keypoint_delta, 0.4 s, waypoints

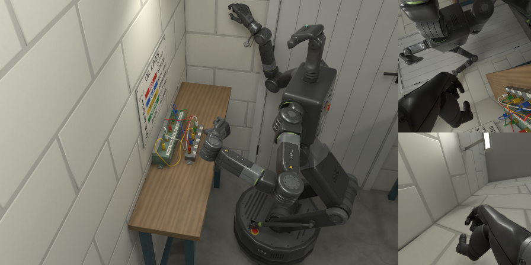R 155 865 1837, -72 2 69, -23 -95 -22, 12, tips 17 28 106, 17 66 108, 6 44 74, -10 40 66, -22 40 60. L 59 1054 1151, -41 36 84, -89 5 -45, 12, tips 18 -28 107, 17 -66 108, 7 -44 74, -10 -41 66, -21 -39 59. Base. Camera 1296, 0 69 73, 100 0 0

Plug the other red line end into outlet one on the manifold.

done
